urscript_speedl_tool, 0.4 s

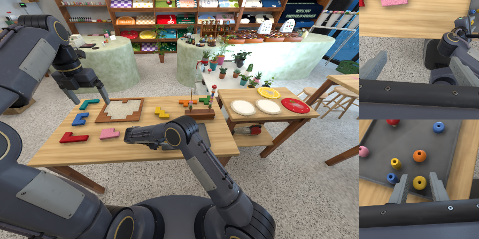R -90 641 416, 64 70 30, 43 0 -91, 36. L -345 292 377, 0 100 0, 100 0 1, 110. Camera 669, 0 73 69, 100 0 0

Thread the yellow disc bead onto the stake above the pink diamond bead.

speedl(in_tool([-0.010, 0.000, 0.010, 0.00, 0.00, 0.00]), a=5) # right
rq_move(209) # right
speedl(in_tool([0.000, 0.000, 0.000, 0.00, 0.00, 0.00]), a=5) # left
rq_move(0) # left
